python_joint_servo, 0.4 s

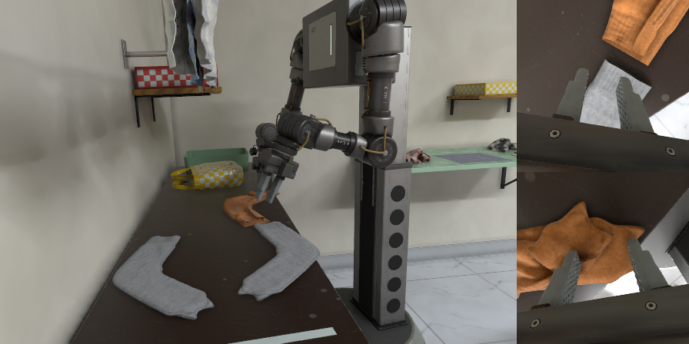R joints 13 10 -70 104 69 -103 57, 333 -65 825, 7 5 -100, -81 -58 -9, 52. L joints -5 -3 -3 119 43 -89 -109, 433 273 890, 42 -6 -91, -85 -39 -37, 32. Torso joints 885. Base. Camera 693 1207 1162, -25 -95 -20, -96 26 -4
right.servo_j([0.223, 0.173, -1.222, 1.813, 1.210, -1.806, 0.986])
right.gripper.move(0.052)
left.servo_j([-0.089, -0.052, -0.047, 2.082, 0.746, -1.555, -1.903])
left.gripper.move(0.032)
torso.move(0.885)
base.move(0.000, 0.000, 0.000)

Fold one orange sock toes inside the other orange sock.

right.servo_j([0.168, 0.152, -1.143, 1.796, 1.129, -1.761, 0.985])
left.servo_j([-0.089, -0.050, -0.049, 2.084, 0.746, -1.556, -1.901])
